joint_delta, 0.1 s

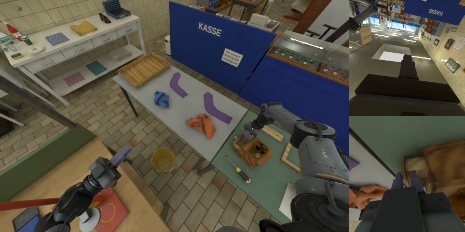R joints 41 65 -75 39 -69 27 140, 307 -632 59, -6 34 -94, -99 -17 0, 26. L joints 30 72 -64 133 11 13 57, 409 84 433, 42 -90 9, 91 42 0, 0. Torso joints 578. Base. Camera 222 -29 877, 48 -22 -85, -42 -91 0

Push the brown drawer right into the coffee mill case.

R492549534579493476514474 L500501500500500500500501 B500500500
